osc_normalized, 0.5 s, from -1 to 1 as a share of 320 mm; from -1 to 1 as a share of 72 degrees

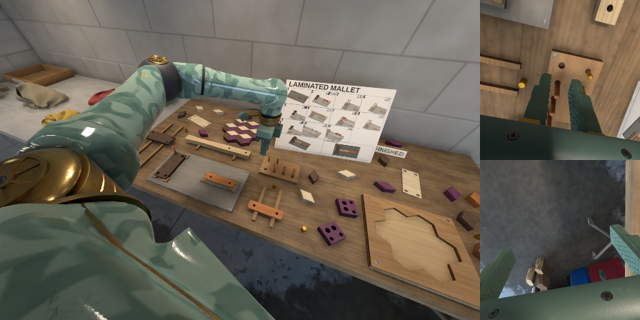R 368 -415 145, 0 0 -100, 93 36 0, 110. L 527 297 127, -1 1 -100, 94 34 -1, 22. Base. Camera 119 54 555, 52 46 -72, 67 -75 0

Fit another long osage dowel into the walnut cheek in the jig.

[0.000, 0.000, 0.000, 0.000, 0.000, 0.000, -1.00, 0.074, -0.134, -0.067, 0.000, 0.000, 0.000, 0.61, 0.000, 0.000, 0.000]
